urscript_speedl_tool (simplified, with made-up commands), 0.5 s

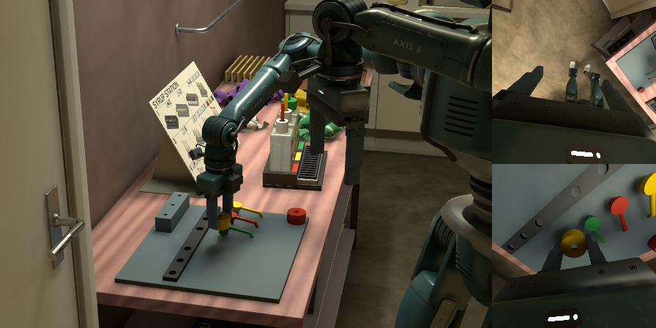R -56 806 1603, 0 100 0, 58 0 81, 42. L 129 446 1077, 0 100 0, -33 0 95, 110. Base. Camera 884, 0 39 92, 100 0 0

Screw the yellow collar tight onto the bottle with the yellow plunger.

right: speedl(in_tool([0.041, 0.160, -0.125, 0.00, 0.00, -0.72]), a=5)
right: rq_move(180)
left: speedl(in_tool([0.000, 0.000, 0.000, 0.00, 0.00, 0.00]), a=5)
left: rq_move(0)
set_base([0.000, 0.000, 0.000])
